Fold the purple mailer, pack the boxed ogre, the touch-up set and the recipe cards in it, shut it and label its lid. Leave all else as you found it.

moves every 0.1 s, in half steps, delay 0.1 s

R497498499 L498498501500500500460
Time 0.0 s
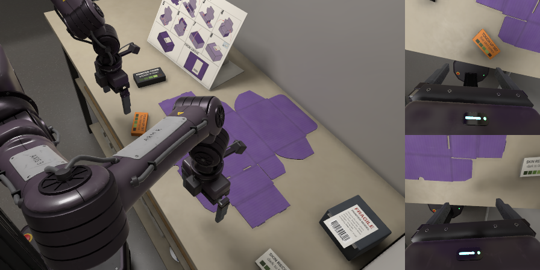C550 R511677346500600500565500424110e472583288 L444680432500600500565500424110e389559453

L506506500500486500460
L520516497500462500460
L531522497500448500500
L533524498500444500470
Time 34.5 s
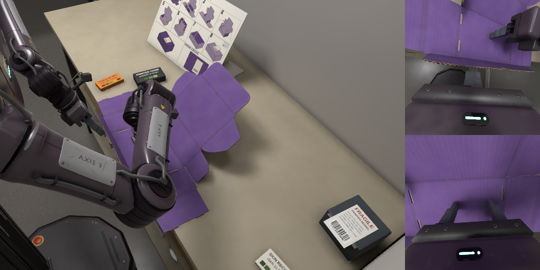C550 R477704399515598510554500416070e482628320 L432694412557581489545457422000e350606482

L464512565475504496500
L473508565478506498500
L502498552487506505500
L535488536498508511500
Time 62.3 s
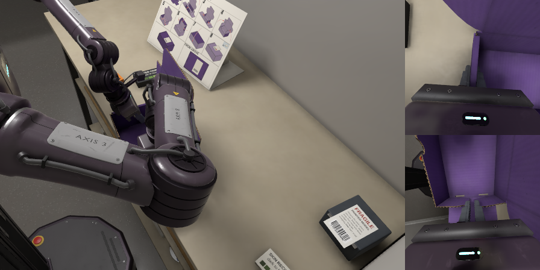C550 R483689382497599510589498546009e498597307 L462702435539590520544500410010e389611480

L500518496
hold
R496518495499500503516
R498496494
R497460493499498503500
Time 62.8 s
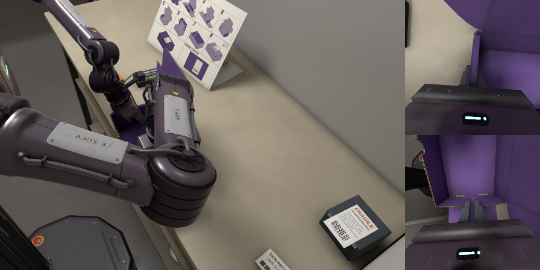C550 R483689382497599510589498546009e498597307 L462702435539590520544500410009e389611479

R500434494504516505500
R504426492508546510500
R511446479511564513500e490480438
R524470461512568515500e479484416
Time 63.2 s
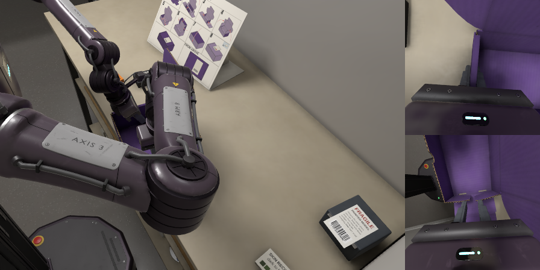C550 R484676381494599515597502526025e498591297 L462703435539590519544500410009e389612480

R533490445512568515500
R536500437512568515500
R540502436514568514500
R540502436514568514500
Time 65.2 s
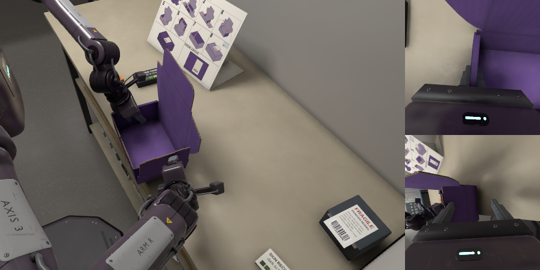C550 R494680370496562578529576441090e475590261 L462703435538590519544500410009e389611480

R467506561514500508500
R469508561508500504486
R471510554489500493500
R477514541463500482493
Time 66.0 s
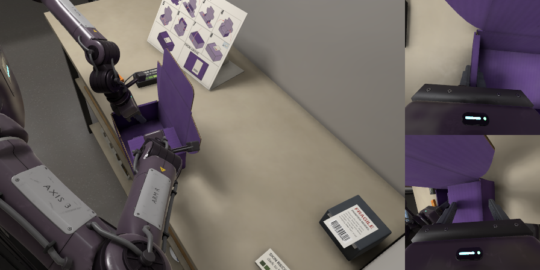C550 R485686390508581559537552423078e488601281 L462703435538590519544500410009e389612480

R500536500465502475500
R502534495470502477473
R504532492473502478500
R504530488473502480462
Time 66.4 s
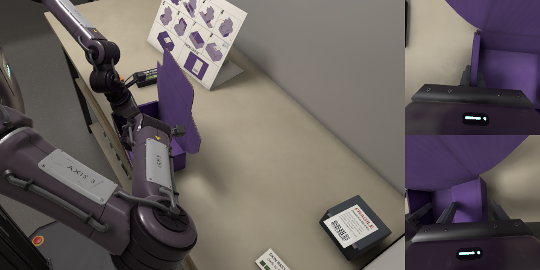C550 R484693390525589537543525413069e492607296 L462703435538590519544500410009e389612480

R506524487477502483500
R505518490482500485460e502516546
R502516493487500488490
R499512498491500493490
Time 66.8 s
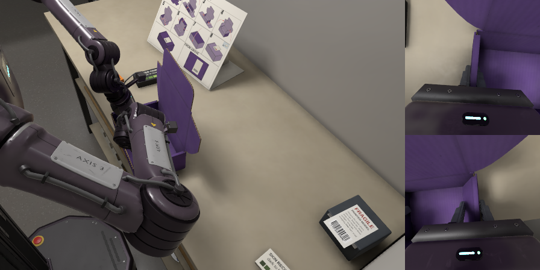C550 R486697386537590522544504410024e493611305 L462703435538590519544500410009e389611480

R502512493492500496490
R505512485496500500490
R506504487497500499471
R508500486497500499500
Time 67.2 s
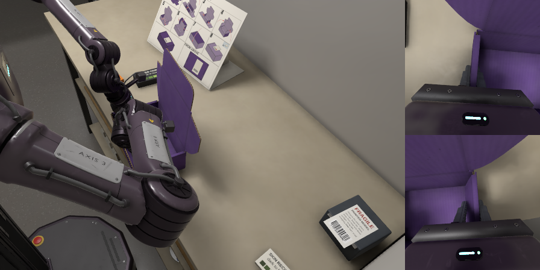C550 R486698386539590520544501410023e492612305 L462703435538591519544500410009e389612479

R505498490
R504498492
R501498497
hold
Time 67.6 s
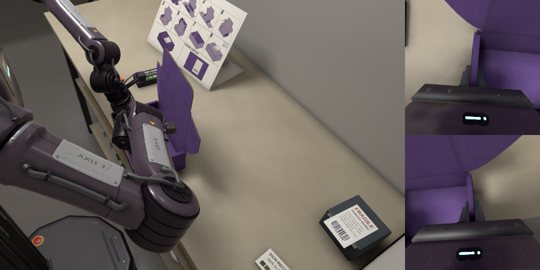C550 R487698385539590519543500410009e492611304 L462703435538591519544500410009e389612479

hold
R500500500500498500497
hold
hold
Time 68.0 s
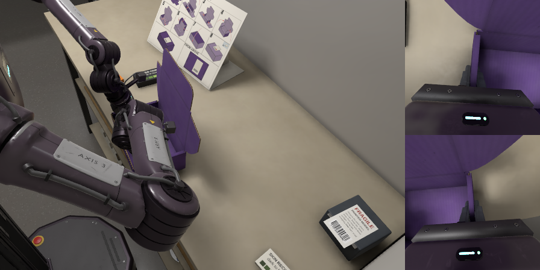C550 R487698385539590519544500410009e492612304 L462703435538591519544500410009e389612479

R500502500
R500506500500500500507
R500510500
R499516498
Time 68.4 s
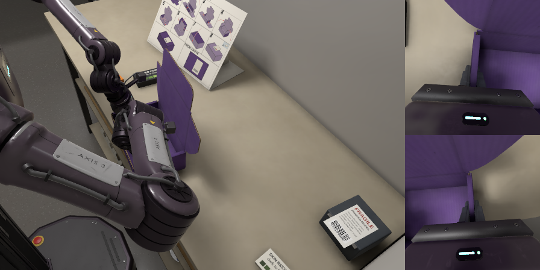C550 R487698385540590519544500410009e492612304 L462703435538591519544500410009e390612479

R499520498500500500507
R499522498
R499522498
R499522498
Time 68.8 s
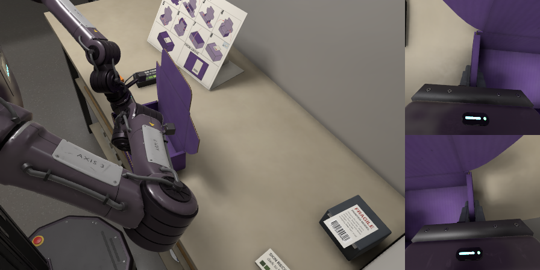C550 R487700385540590519544500410009e492612304 L462703435538591519544500410009e390612479

R499522498500500500507
R499524498
R499524498e501500508
R499520496e503498507
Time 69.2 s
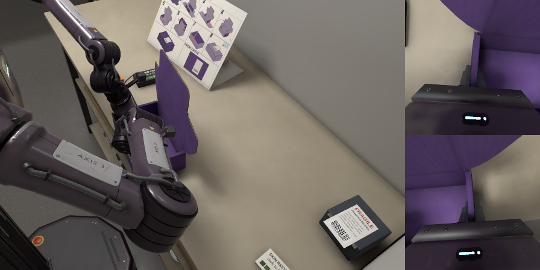C550 R487702385540590519544500410010e492612305 L462703435538591519544500410009e390612479

R499520496
R499518498500500500500
hold
hold
R526504518499494498490 L515504512501492497490e512498498
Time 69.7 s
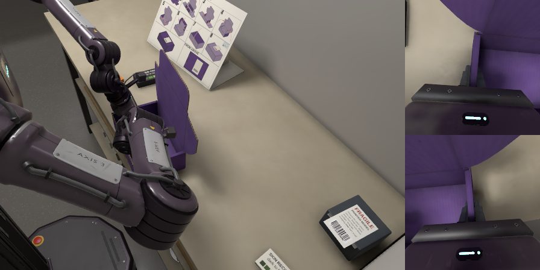C550 R487702384539590519543500410009e492612305 L462703435538591519544500410009e390612479

R554496535500488500500 L532496522501486497500
R569492547502486499500 L543494531500484500500
R560494542500486500522 L538496527500484500522
R534498528e506490521 L521498516
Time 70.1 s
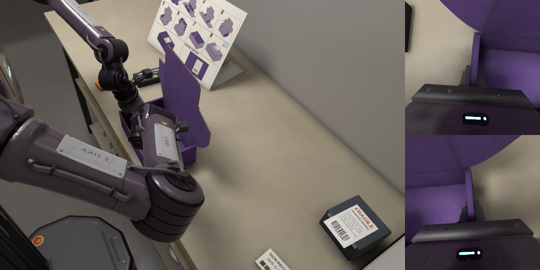C550 R499702392537590522552500414009e495609308 L469703440535591522552500414009e394613478

R511500511e504494516 L507500506502496499500
R499500503 L500502500
hold
R501504497
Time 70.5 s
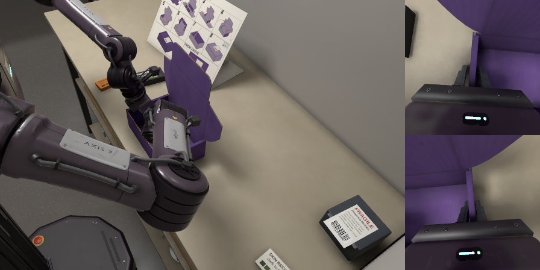C550 R502702395536590523554500416028e495608310 L471702441535591523554501416031e395613477

hold
hold
hold
R499456498 L498460501
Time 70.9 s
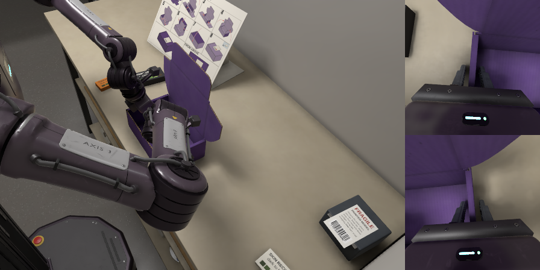C550 R502702395537590523553500415031e495608310 L471702442535591523554501416031e395613477

R495412498e511472489 L496420500e502478510
R481398488e512466487 L486404490e504474511
R464410473e509472484 L470412483500500500540e505478509
R466426455e505476468 L455424487500500500540
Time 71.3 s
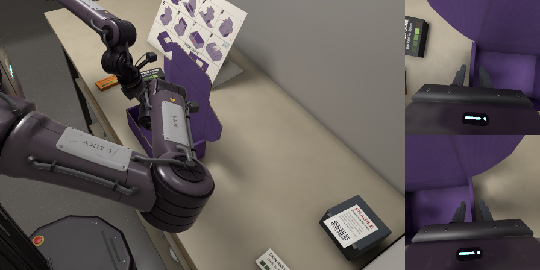C550 R498683392536590523553500415031e497602306 L468685440535591523554500416031e395608479

R483444436e499472445 L449440502498500501540e482466521
R512468423500500500500e488470415 L458464537495502504540e453452535
R537490411e472470391 L470486573492504507540e421456536
R549502409e461470389 L476502590489506506540e405470527
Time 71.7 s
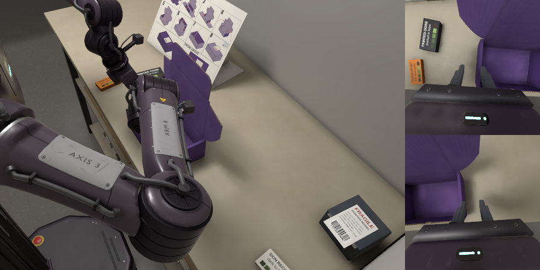C550 R500676376536590523553500415031e494595289 L460676447533592519553499415053e384600485

R551504408e453468398 L477510594491508505529e414478515
R549504409e449468408 L479518593493508505500e436482507
R545504415e451470426 L485524591496506506500
R527504447499500498500 L497528589499504509500
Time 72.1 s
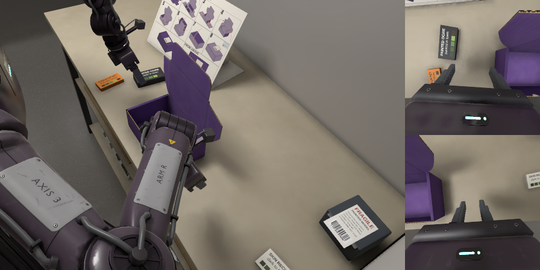C550 R511677356536590523553500416031e483588268 L456680468530595512548496413082e369595488

R510500481 L509530588498502511500
R501500497500500500500 L520532589496502517500
L522528582494504519500
L515514546499504513500
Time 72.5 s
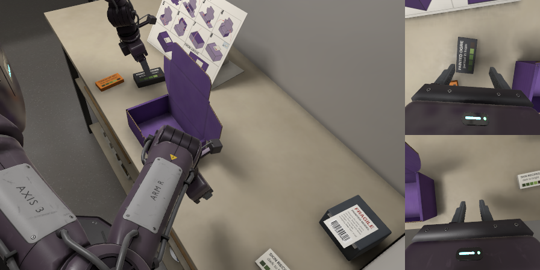C550 R513677354537590523554500416031e481588266 L460687487519598509546499411082e376597487

L502502512
hold
hold
hold
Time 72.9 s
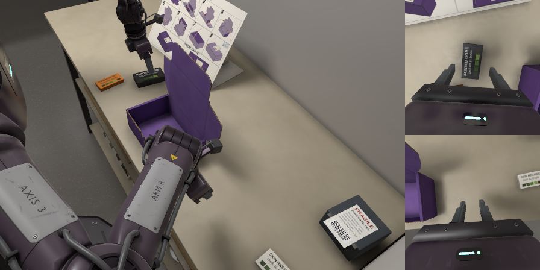C550 R512677354537590523554500416031e481587266 L460687489516598509546501411082e378597487

hold
R500502500 L501500502
L499500503
R499500498
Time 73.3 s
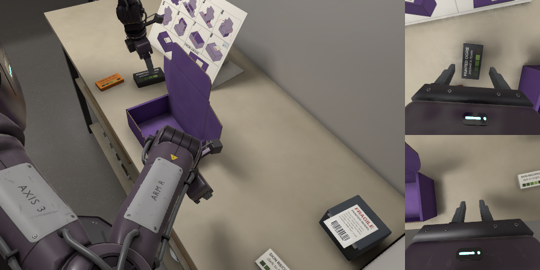C550 R513677354537590523554500416031e481588266 L461688489516598509546501411082e378597487

hold
hold
hold
L500530500
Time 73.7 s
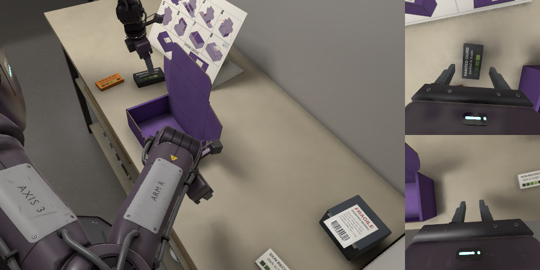C550 R513677354537590523554500416031e481588266 L461687489516598509546501411082e378597487

L503560501500502500500
L503572501
L503566503499500498460e524522489
L501546502499500498460
